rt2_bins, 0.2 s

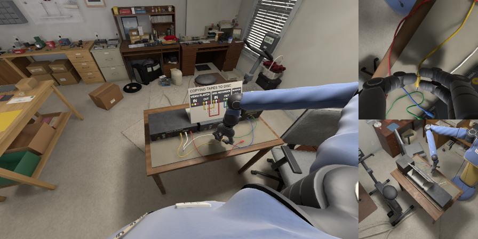R 515 -431 58, 6 -10 -99, 84 54 0, 3, tips 0 -14 159, 15 10 160, -15 12 160. Base. Camera 131 -27 809, 65 -15 -75, -23 -97 -1

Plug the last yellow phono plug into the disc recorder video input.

0 136 148 133 129 129 171 255 128 129 128 128 128 128 128 128 128 128 128 128
